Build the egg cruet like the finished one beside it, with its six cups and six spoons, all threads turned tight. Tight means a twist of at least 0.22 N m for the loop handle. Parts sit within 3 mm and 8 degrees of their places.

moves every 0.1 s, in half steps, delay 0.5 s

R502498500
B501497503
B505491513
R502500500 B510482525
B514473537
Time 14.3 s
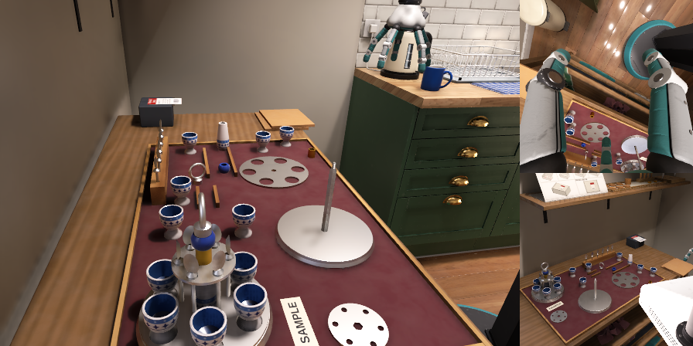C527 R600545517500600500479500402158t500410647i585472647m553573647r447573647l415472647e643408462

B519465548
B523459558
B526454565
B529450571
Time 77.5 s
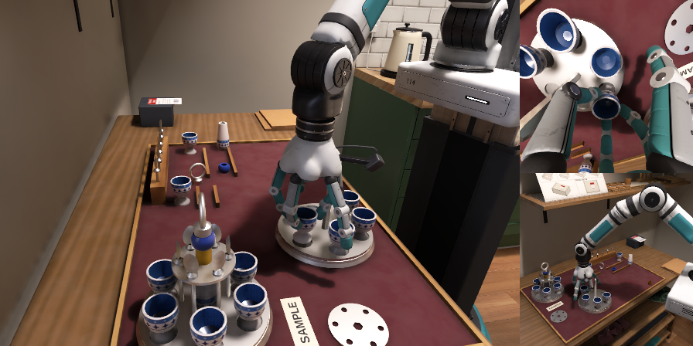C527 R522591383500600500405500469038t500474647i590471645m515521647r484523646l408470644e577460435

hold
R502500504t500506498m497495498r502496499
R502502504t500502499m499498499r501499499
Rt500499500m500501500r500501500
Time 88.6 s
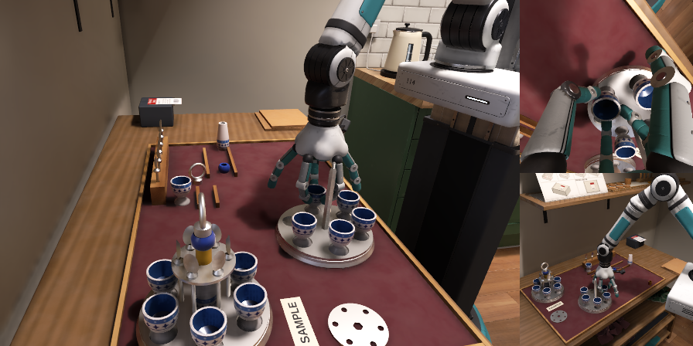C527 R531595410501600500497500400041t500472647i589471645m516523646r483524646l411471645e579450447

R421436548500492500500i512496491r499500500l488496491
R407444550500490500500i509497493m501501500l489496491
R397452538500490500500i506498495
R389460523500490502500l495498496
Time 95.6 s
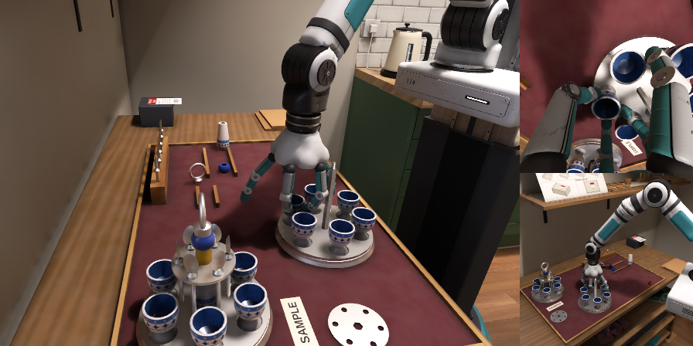C527 R519594398498600501523502403038t500473647i589471645m516522646r484522647l410471645e575457441

hold
Rt500499500m501501500r500501500
R500494504t500499500m501501500r499501500
R500472504t500497500m502503500r498502500
R500444506t500495500i508497496m503504501r496504500l492498496
R494412518i516495491m503504501l485495491
R485394536t500503500i522493485m500499501r502497500l479493485
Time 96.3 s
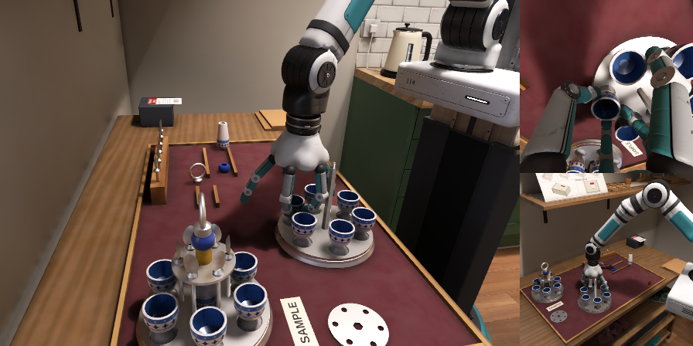C527 R519595398498600501522502403040t500472647i589471645m516523646r484523647l410471645e575458441

R470412569t500506500m497496500l484495488
R460444599
R451472617500500498500t500503499i503499498m498497499r502497499l497499498
R449488623t500501500i502499499m499498500r501499500l499500499
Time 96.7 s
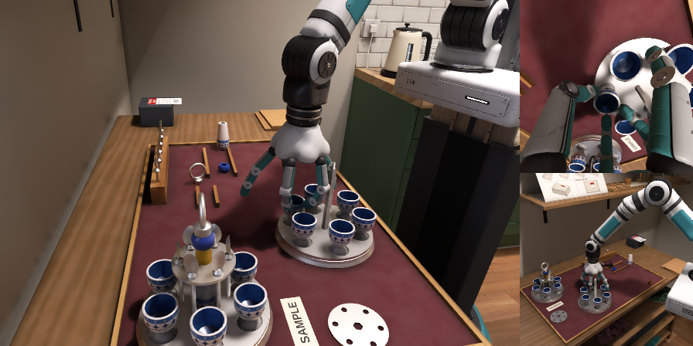C527 R519587399498600501523502403048t500468647i593470643m519526646r481526647l406469643e579451445

R451498627
R453502627500500500500
R453504627
R451506627500500500500
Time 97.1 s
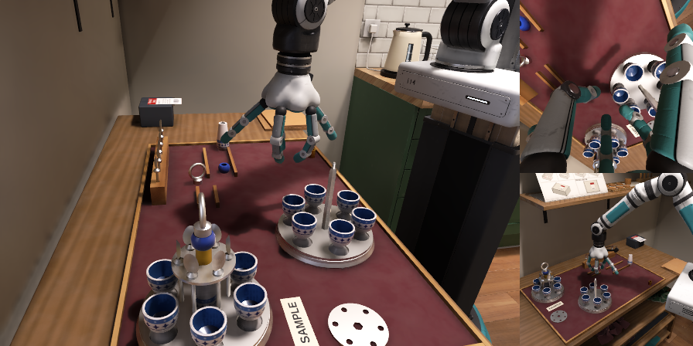C527 R511570416498600501522501403040t500473647i612464630m517523647r483522647l387463629e581444457

R451504627
R451504627
R451500625
R449498623
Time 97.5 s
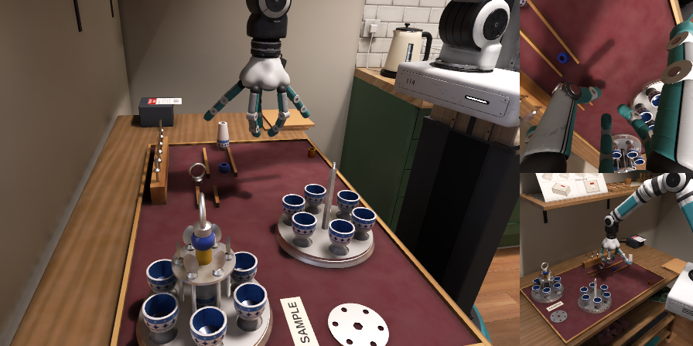C527 R500570443499600500523500403038t500473647i612463629m516522647r484522647l387463629e576445468

R449500617500500500500
R454510605
R466536573
R481558540
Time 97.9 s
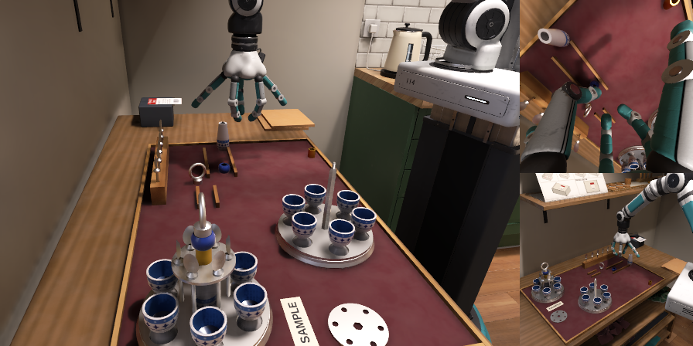C527 R489571471500600500523500403038t500473647i613463629m516522647r484522647l387463629e570448479

R494558516
R500544504
R502522498
hold
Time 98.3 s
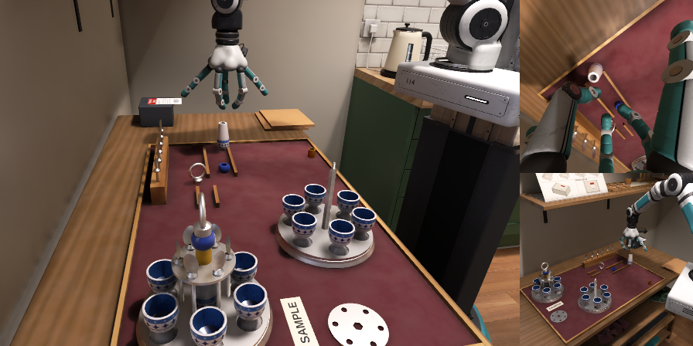C527 R477573495500600499523499403038t500473647i613463629m516522647r484522647l387463629e562456489

hold
hold
R502498500
R502500500
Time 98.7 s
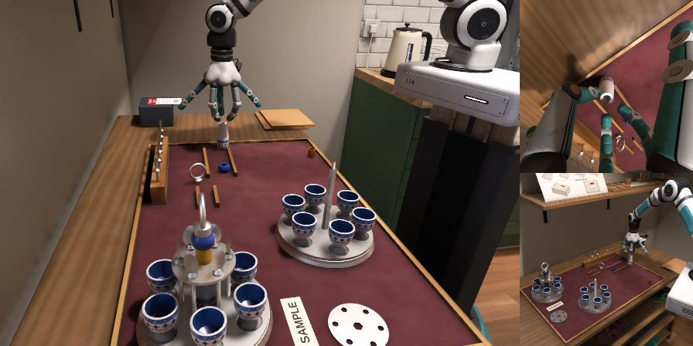C527 R476585498500600499523499403038t500473647i613463629m516522647r484522647l387463629e557462490

R502510500
R502520500
R502526500
R502524500t500502500m499499500r502498500
R504516500t500506500m497496500r504495500
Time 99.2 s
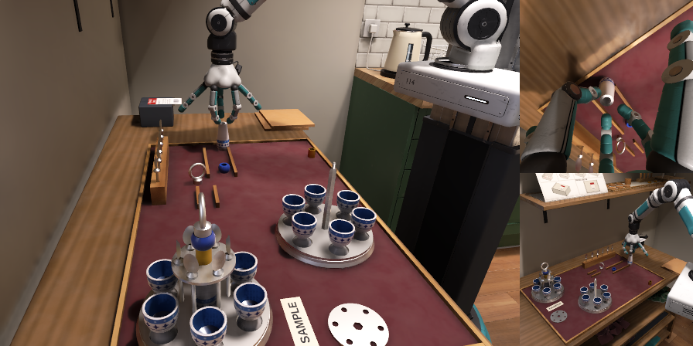C527 R476585498500600500523500403038t500473647i613463629m516522647r484522647l387463629e557462490

hold
R502500500t500506500m497496500r504495500
Rt500506500m497496500r504495500
Rt500506500m497496500r501498500
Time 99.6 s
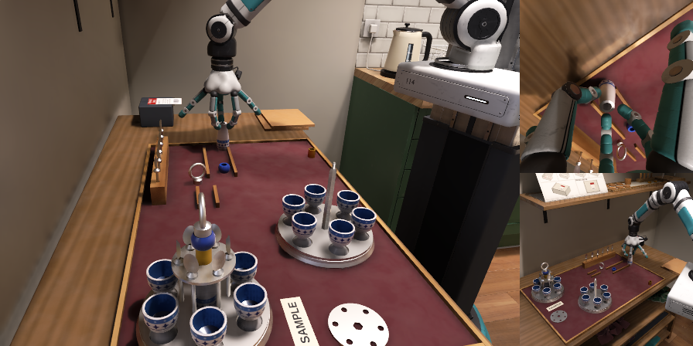C527 R476591498500600500523500403037t500474647i613463629m516521647r484521647l387463629e555465490

Rt500502499m499499500r501497499
Rt500505497i499501501m497497498r503495497l501500501
Rt500508495i495502504m496494496r505492495l505502505
Ri494502505m496495497r505493496l506502505
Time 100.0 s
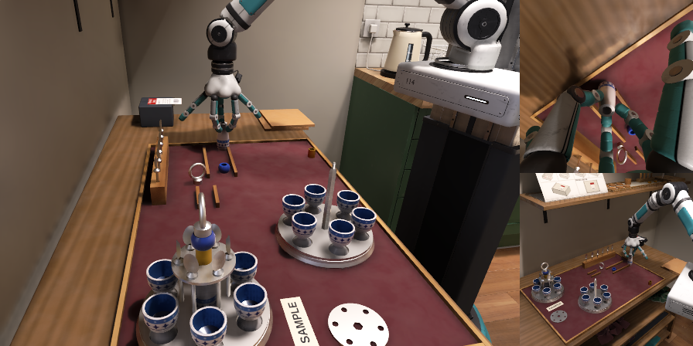C527 R476592498500600500523500403025t500481647i613463629m513517647r488517648l387463629e555465490

Rt500507496i494502505l506502505
R504484498i494502505l506502505
R504460496i494502505l506502505
R515434478i494502504l506502505
R533414449i494502504l505502504
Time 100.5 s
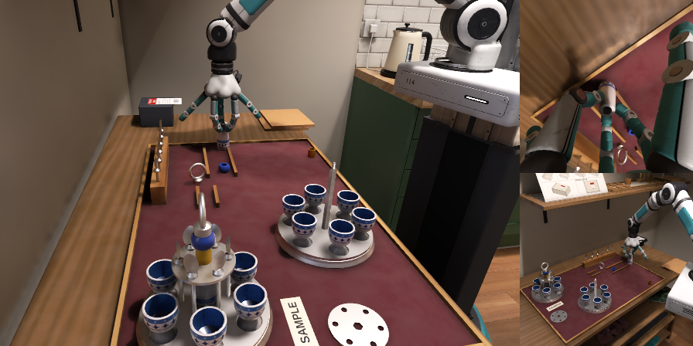C527 R476592498500600500523500403023t500482647i610464631m512516647r489516647l389464631e555465490

R548414421t500508496i493502504l502501502
R556426403t500509496i493502504m495494496r505493496
R560440395i493502504r506492496
R561446391i495502503
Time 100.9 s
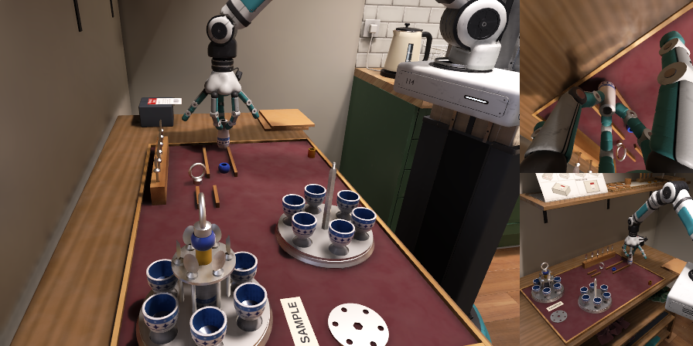C527 R476586497500600500523500403023t500481647i603467637m512516647r489516647l397467637e559460489

R561446391i495502503l499499499
R559444391t500510495r505492495
R559442391
R557442391
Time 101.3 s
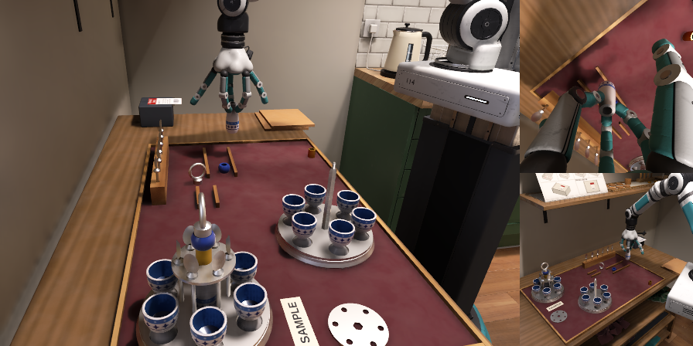C527 R487570479499600500523500403022t500482647i595469642m512516647r489516647l401468641e572446480

R557442393
R557442393
R559444393
R559446393
